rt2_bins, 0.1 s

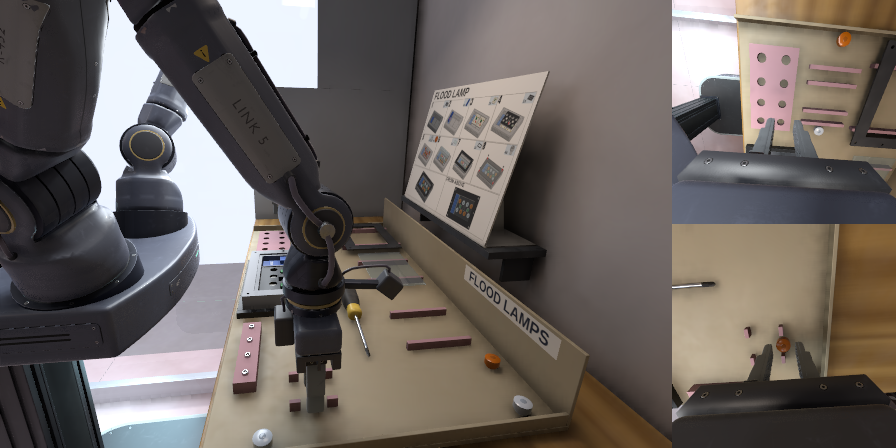R 401 -330 41, 0 0 -100, 1 -100 0, 32. L 367 252 119, 0 0 -100, 100 0 0, 26. Base. Camera 369 -672 365, 15 94 -30, 99 -15 2

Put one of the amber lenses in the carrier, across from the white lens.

0 128 128 125 128 128 128 181 128 128 128 128 128 128 194 128 128 128
